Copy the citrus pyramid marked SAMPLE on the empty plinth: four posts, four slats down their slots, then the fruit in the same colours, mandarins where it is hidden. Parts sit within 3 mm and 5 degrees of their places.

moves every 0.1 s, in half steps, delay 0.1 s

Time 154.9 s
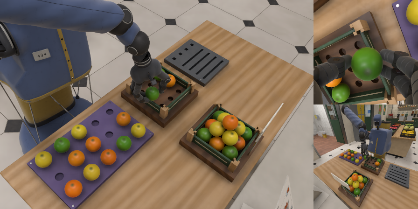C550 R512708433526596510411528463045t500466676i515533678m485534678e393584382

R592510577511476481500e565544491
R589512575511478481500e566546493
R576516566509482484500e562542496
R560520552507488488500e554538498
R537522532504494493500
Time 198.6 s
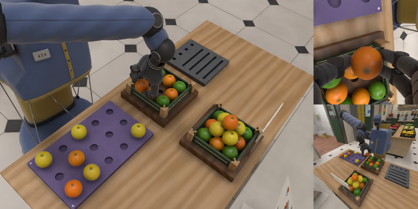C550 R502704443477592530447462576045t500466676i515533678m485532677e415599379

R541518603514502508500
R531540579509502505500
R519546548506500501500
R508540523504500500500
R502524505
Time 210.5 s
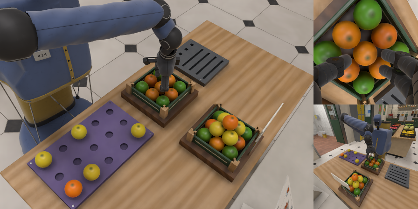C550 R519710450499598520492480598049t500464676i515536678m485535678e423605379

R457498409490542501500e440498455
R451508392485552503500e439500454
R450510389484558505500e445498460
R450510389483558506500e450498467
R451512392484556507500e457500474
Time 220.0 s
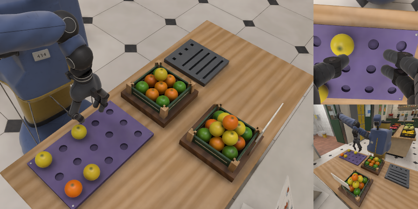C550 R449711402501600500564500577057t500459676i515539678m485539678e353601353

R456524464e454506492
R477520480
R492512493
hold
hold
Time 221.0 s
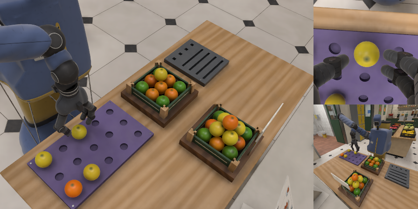C550 R443718396500600499564501577057t500459676i515539678m485539678e347603351

R501542503
R500532504e510514490
R500520504e505508496
R498508503e500508496
hold
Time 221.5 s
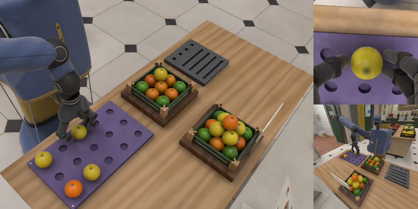C550 R443728396499600499564501577057t500459676i515539678m485539678e352607348

hold
hold
Rt500505500i500495500m500495500
hold
Ri500495500m500495500
Rt500505500i500495500m500500499
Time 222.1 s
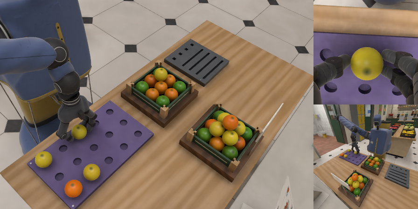C550 R443728396500600499564501577050t500463676i515536678m485536678e352607348

Rt500502500i500498500m500497500
Rt500508499i500495499m500493499
Rt500512497i500491498m500489498
Rt500514496i500490497m500489497
R503492504t500515496i500488497m500487497
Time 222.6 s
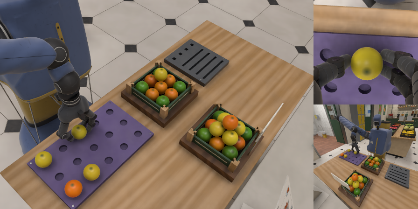C550 R443728396500600499564501577047t500465677i515534678m485535678e352607348

R506480506
R522470517
R548464534i500490498
R574462553500500500500e568472529
R593462566501500498500e588472536
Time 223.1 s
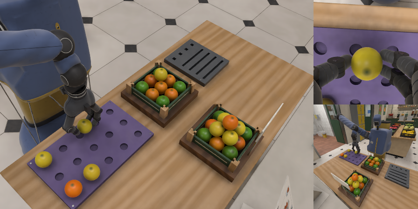C550 R452721402500600499564501577045t500466676i515533678m485534678e361602352

R603462574502500497500e596476538
R607464574504500497500e597482539
R607466574504498497500e596486542
R607466574505498496500e594490546
R608464577e591492547
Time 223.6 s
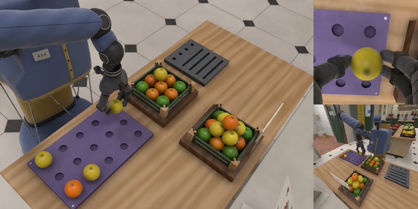C550 R481712421501600501564498577045t500466676i515533678m485534678e388596365

R607466574503500495500e588494552
R607466574503500495500e586494555
R607466574503500495500e584496559
R607468574503500495500e584500563
R607472574503500495500e582504567
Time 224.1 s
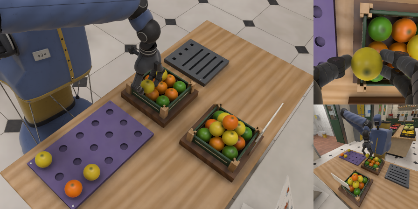C550 R507704439503600503564495577045t500466676i515533678m485534678e408594379

R600482568e577508564
R584500559502500497500e571516554
R559514542e553520532
R530524519e532522509
R509520505e513516493
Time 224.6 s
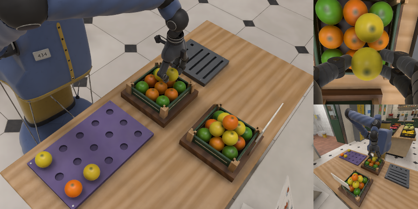C550 R529704454504600505564493577045t500466676i515533678m485534678e427596395

hold
R497498501
hold
hold
R498508503
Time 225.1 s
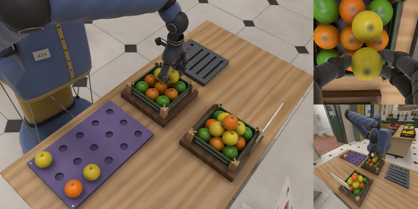C550 R529706454505600505563493577045t500466676i515533678m485534678e429598395

R497520505
R498526503502500501500
R499526502
R499518502
R499510502
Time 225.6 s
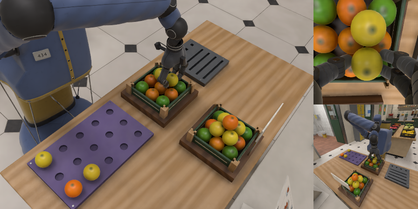C550 R529712454505600506564492577045t500466676i515533678m485534678e431601393

R499504502
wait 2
Rt500510498i500493499m500492499
R499496502t500503499i500497499m500497499
R499492502t500499500i500501500m500501500
R499486502t500498500i500502500m500502500
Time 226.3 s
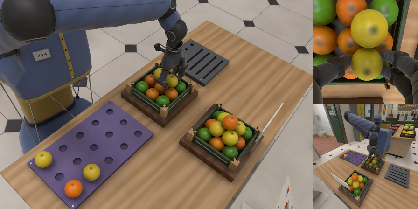C550 R529713454505600506563492577045t500466676i515533678m485534678e431602392

R499474502t500497500i500503500m500503500
R497464501t500497500i500504500m500504500e488482509
R494454494t500496500i500505500m500504500e479474509
R485448482498498499500i500503500
R466458454498494499500m500501500
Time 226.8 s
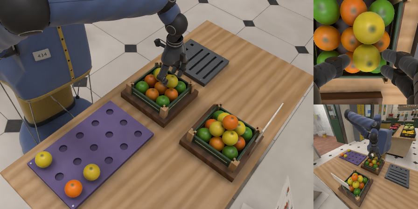C550 R528706453505600506563492577055t500461677i515538678m485539678e428597394

R445472426499492502500
R434490405499488502500e427488445
R431502399498486503500e423490445
R428512400496484503500e426496447
R430516401496484503500e428500448
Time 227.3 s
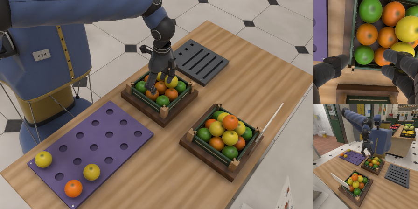C550 R512700430504600505555493583058t500459677i515539678m485540678e406593379

R430518401496482503500e429502451
R430520401496482503500e431502456
R428520400495482504500e430502461
R428518400494482503500e430504465
R430518401495482502500e429504467
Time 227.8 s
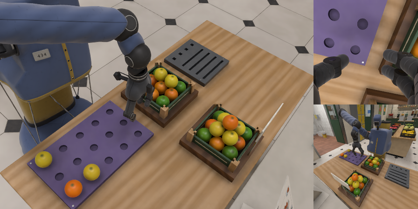C550 R493706403502600504541496591058t500459677i515539678m485540678e385593367

R430518401495482502500e431506468
R430518401495484502500e432508471
R430520401496484503500e432510473
R431518402496484503500
R434516405495486502500
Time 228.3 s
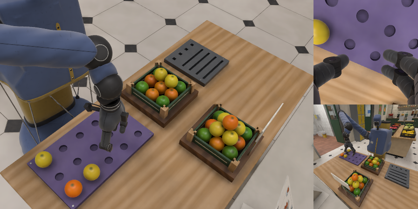C550 R476711378501600502527498596058t500459677i515539678m485540678e369595360

R440514418495490502500e446512481
R450512433496492503500
R467506456
R482502474497498501500e483520481
R493498492
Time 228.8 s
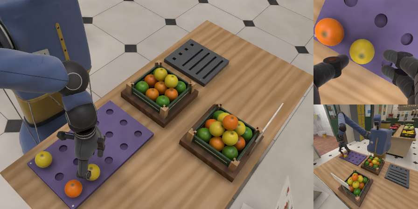C550 R461715358500600500518500598058t500459677i515539678m485540678e355598355

R497498498
hold
hold
R501498503
hold
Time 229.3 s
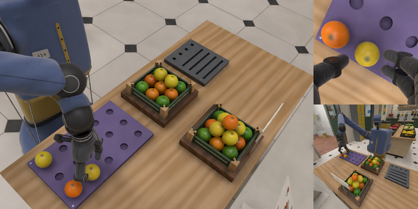C550 R460716356500600499517501599058t500459677i515539678m485540678e353600354

R503508504
R504524505499500502500
R504538505
R503546504
R499540502
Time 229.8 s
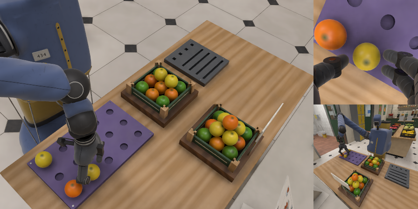C550 R461722356499600499517501599058t500459677i515539678m485540678e356602352

R499526502
R498512503
hold
R501500503
hold
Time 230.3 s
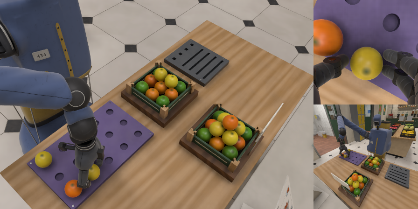C550 R461727356500600499517501599058t500459677i515539678m485540678e357606349

hold
Rt500505500i500496500m500495500
hold
Rt500505500i500495500m500495500
Rt500501500i500496500m500495500
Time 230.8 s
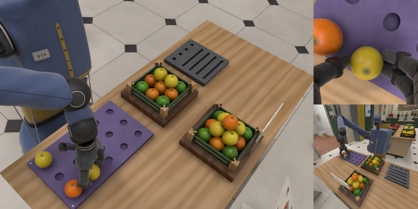C550 R461728356500600499517501599051t500463677i515536678m485536678e357606349

Ri500500501m500499500
Rt500506498i500497499m500496499
Rt500512497i500493498m500493498
Rt500515496i500490497m500490497
R502490505
R504480509500498500500t500513497i500490498m500489498e502490508
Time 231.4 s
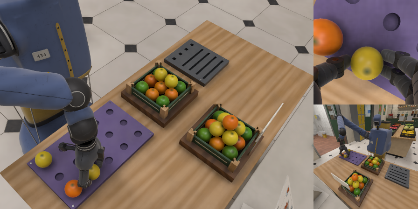C550 R461728356500600499517501599046t500466676i515534677m485534678e357606349

R516470525500494500500i500490498e512482516
R533466548500488500500e529480518
R550468574502480501500e549480523
R565470596503472499500e566478530
R573472607503466499500e576478536
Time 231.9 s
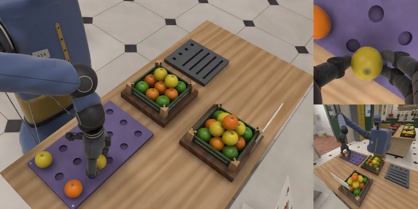C550 R469721368500600500506500600045t500466676i515533677m485533678e367599356

R575472611504462500500e580480538
R575474611504460500500e582484542
R574474608504458500500e582484546
R573474610504456500500e582484551
R575474611504456500500e583484556
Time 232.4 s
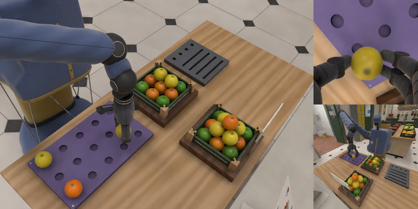C550 R489714397498600502469498595045t500466676i515533677m485533678e390593370

R574476608504456500500e583486561
R574476608504458500500e582488567
R572476609503460502500e582490571
R572474609503462502500e579492576
R566476599504468500500e569494573
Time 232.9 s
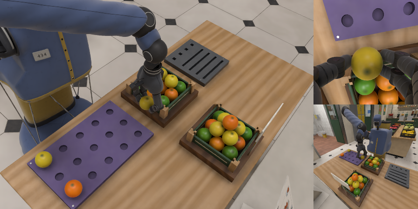C550 R509709426494600504435494576045t500466676i515533677m485533678e412588390

R557480587503476499500
R540486564503484499500
R524496539500490500500
R513500519
hold
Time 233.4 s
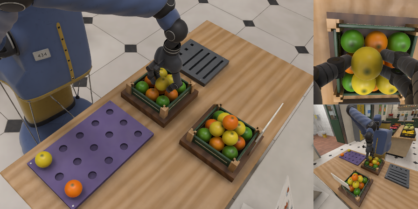C550 R520706442493600504423492564045t500466676i515533677m485533678e422587402

hold
R497498501501500498500
R499498502
hold
R501502503502500501500
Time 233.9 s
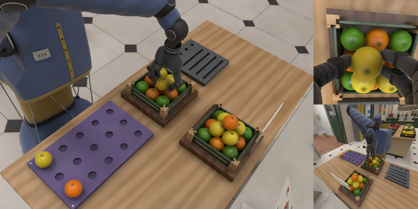C550 R520706443494600504423492563045t500466676i515533677m485533678e422588401

R501514503502502501500
R502524501
R501526503
R501522503
R501516503
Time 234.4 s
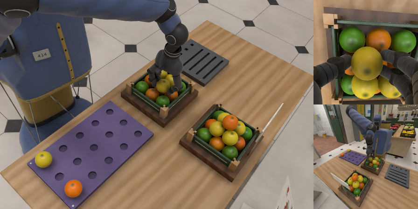C550 R521710443493600505424491564045t500466676i515533677m485533678e424591399

R499508502
hold
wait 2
R501496503t500506499i500495499m500495499
Rt500499500i500499500m500499500
R501492503t500499500i500502500m500502500
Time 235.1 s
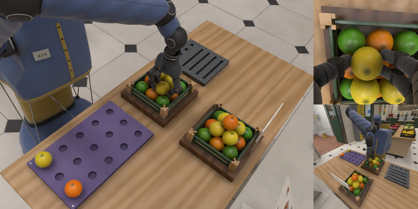C550 R521713443493600505424491564045t500466676i515533677m485533678e425592398

R501486503t500498500i500503500m500503500
R501474503t500497500i500504500m500504500
R497466501i500503500m500503500
R483464490m500503500
R464470475t500498500e459480486
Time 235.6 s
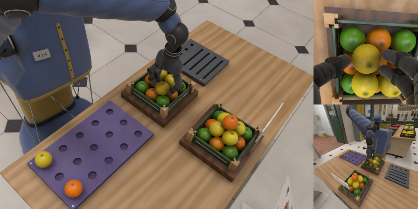C550 R520707442493600505424492564054t500461676i515538678m485537678e422589399

R439482454i500501500e440480464
R415496439498500499500m500501500e422486442
R401506428e412492432
R396510423498500499500e407494434
R396510423498500499500e404496439
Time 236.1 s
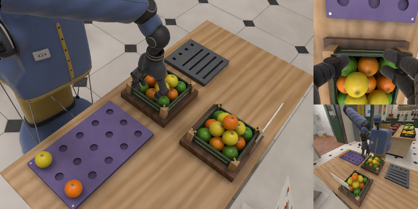C550 R500706427495600505424493564057t500460676i515539678m485539678e400585385

R397512426498500499500e401498444
R398512424496500500500
R396510423
R396510423497500501500e394508456
R395512425498500499500e391508461
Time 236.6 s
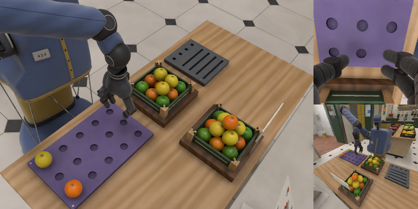C550 R472709406497600503423496564057t500460676i515539678m485539678e370585371

R395510425496500500500e389512465
R395510425496500500500e390516468
R396510423496500500500e387522473
R396510423e386524477
R398510424496500500500e387530480
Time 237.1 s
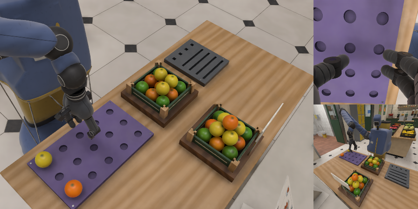C550 R444713386499600501423499564057t500460676i515539678m485539678e338591362

R399508427
R412508437e402556466
R428506448e422574456
R452504464e448564462
R471500479e470540476
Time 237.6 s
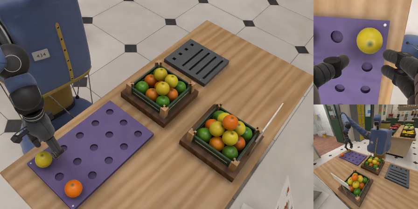C550 R421716369501600501423500564057t500460676i515539678m485539678e313606354

R488498493e489518487
Re498506495
hold
hold
hold
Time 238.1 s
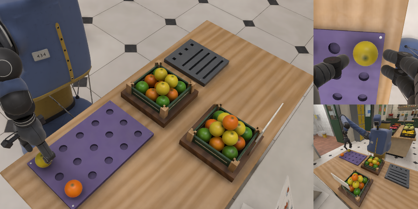C550 R418716367500600500423500564057t500460676i515539678m485539678e312608353

hold
R501494503
hold
hold
hold
R502516501498500499500
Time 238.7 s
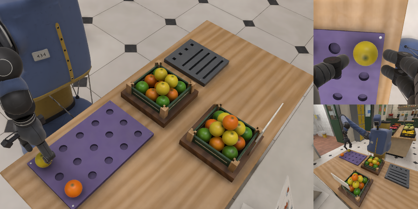C550 R418715367499600500423500564057t500460676i515539678m485539678e313607353

R504536500
R503546502
R502542501e504520484
R501532503
R500520504
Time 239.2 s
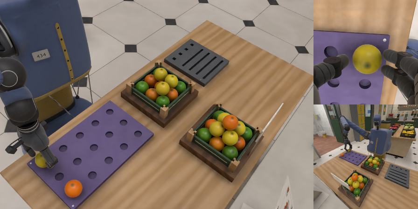C550 R419725366500600499423500564057t500460676i515539678m485539678e316611349

hold
hold
hold
R501498503t500504500i500496500m500495500
hold
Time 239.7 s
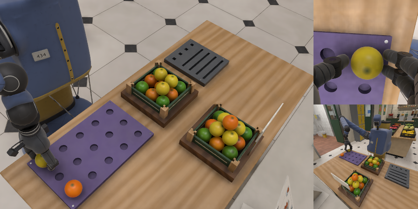C550 R419727366500600499423500564056t500460676i515538678m485539678e316612348

Rt500504500m500495500
Rt500504500i500501500m500501500
Rt500502500i500499500m500498500
Rt500507499i500495500m500494499
Rt500511497i500490498m500489497
Rt500512497i500489498m500488498
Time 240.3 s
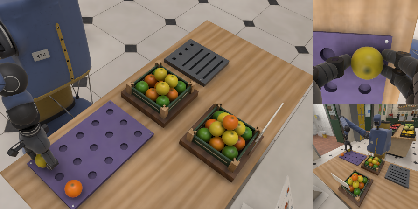C550 R419727366500600499423500564049t500465676i515536678m485535678e316612348

R503492504t500514497i500489498m500488498
R503482506t500513497
R517472519498498499500
R538468538499494497500i500490498e531474510
R559468558499490497500e556462515
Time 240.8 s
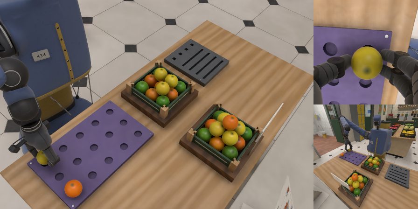C550 R422724369501600499422501563045t500466676i515534678m485533678e317611349

R577468575497484496500e576460515
R587472586496480495500e589462518
R591474588497478494500e592464520
R590476589499478493500e589468521
R590474589499476493500e587470524
